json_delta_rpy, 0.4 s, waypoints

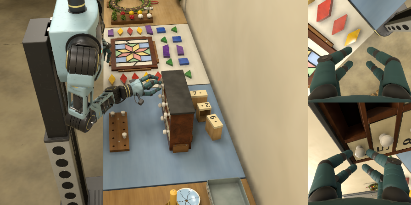R 357 115 196, 96 28 3, -6 28 -96, 27, tips 18 -22 130, 19 21 130, -19 13 128, -19 -14 128. L 90 423 135, 7 -7 -99, -72 -70 0, 30, tips 19 23 131, 19 -23 131, -19 -23 131, -19 23 131. Base. Camera 202 -1245 1215, 8 76 -64, 99 -10 0

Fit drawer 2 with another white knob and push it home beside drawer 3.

{"right": {"position": {"x": -8.0, "y": 0.0, "z": -0.1}, "grip": 0.27, "thumb": {"thumb_x": 0.0, "thumb_y": -0.7, "thumb_z": 0.7}, "index": {"index_x": 0.0, "index_y": 2.0, "index_z": 0.0}, "middle": {"middle_x": 0.0, "middle_y": 9.9, "middle_z": 2.5}, "ring": {"ring_x": 0.0, "ring_y": -9.1, "ring_z": 2.5}}, "left": {"position": {"x": -0.1, "y": -7.9, "z": -1.1}, "rotation": {"roll": 0.4, "pitch": -0.8, "yaw": -0.8}, "thumb": {"thumb_x": 0.0, "thumb_y": -0.2, "thumb_z": 0.0}, "index": {"index_x": 0.0, "index_y": -0.3, "index_z": 0.1}, "middle": {"middle_x": 0.0, "middle_y": -0.3, "middle_z": 0.1}, "ring": {"ring_x": 0.0, "ring_y": 0.3, "ring_z": 0.1}}}
